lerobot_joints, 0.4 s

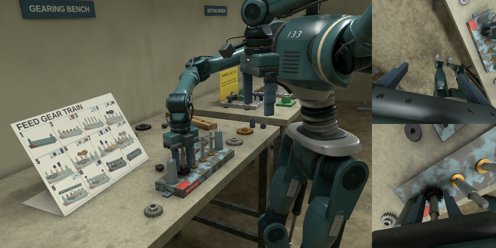R joints 77 6 -96 72 -100 79 -49, 477 26 63, -1 1 -100, -89 -45 1, 40. L joints -14 129 26 129 -56 73 -132, 324 261 307, 0 0 -100, 0 -100 0, 110. Torso joints 489. Base. Camera 618 923 492, -17 -94 -30, -98 19 -6
{"right_j1.pos": 76.8, "right_j2.pos": 5.9, "right_j3.pos": -96.0, "right_j4.pos": 72.4, "right_j5.pos": -99.8, "right_j6.pos": 79.1, "right_j7.pos": -48.9, "right_grip.pos": 36, "left_j1.pos": -14.5, "left_j2.pos": 128.8, "left_j3.pos": 26.2, "left_j4.pos": 129.2, "left_j5.pos": -55.6, "left_j6.pos": 72.5, "left_j7.pos": -132.2, "left_grip.pos": 100, "t1.pos": 488.9, "forward.pos": 0.0, "left.pos": 0.0, "turn_left.pos": 0.0}

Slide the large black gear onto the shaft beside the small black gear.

{"right_j1.pos": 79.7, "right_j2.pos": 6.8, "right_j3.pos": -94.3, "right_j4.pos": 75.0, "right_j5.pos": -97.9, "right_j6.pos": 82.0, "right_j7.pos": -47.9, "right_grip.pos": 36, "left_j1.pos": -14.5, "left_j2.pos": 128.8, "left_j3.pos": 26.2, "left_j4.pos": 129.3, "left_j5.pos": -55.6, "left_j6.pos": 72.5, "left_j7.pos": -132.1, "left_grip.pos": 100, "t1.pos": 489.0, "forward.pos": 0.0, "left.pos": 0.0, "turn_left.pos": 0.0}
